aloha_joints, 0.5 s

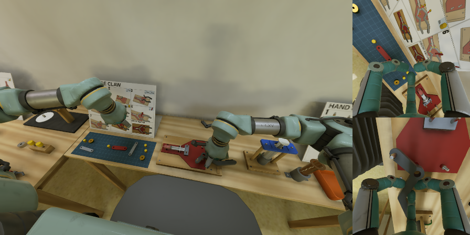R joints 82 31 -94 124 -134 105 -92, 380 -99 61, 0 0 -100, 89 -45 0, 18, tips 0 -22 132, 12 7 132, -13 8 132. L joints 100 68 -97 134 -142 103 36, 443 329 170, 39 11 -92, 92 1 39, 12, tips 0 14 132, 12 -7 133, -12 -7 133. Torso joints 345. Base. Camera 106 16 581, 70 12 -71, 17 -98 0
[1.746, 1.182, -1.701, 2.331, -2.473, 1.794, 0.636, 0.09, 0.000, 0.014, 0.132, 0.012, -0.007, 0.133, -0.012, -0.007, 0.133, 1.430, 0.541, -1.648, 2.171, -2.337, 1.833, -1.611, 0.13, 0.000, -0.022, 0.132, 0.012, 0.007, 0.132, -0.013, 0.008, 0.132, 0.345, 0.000, 0.000, 0.000]

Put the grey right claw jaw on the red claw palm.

[1.746, 1.182, -1.701, 2.331, -2.473, 1.794, 0.636, 0.09, 0.000, 0.014, 0.132, 0.012, -0.007, 0.133, -0.012, -0.007, 0.133, 1.420, 0.531, -1.661, 2.161, -2.357, 1.833, -1.591, 0.02, 0.000, -0.018, 0.130, 0.012, 0.004, 0.131, -0.013, 0.005, 0.131, 0.346, 0.000, 0.000, 0.000]
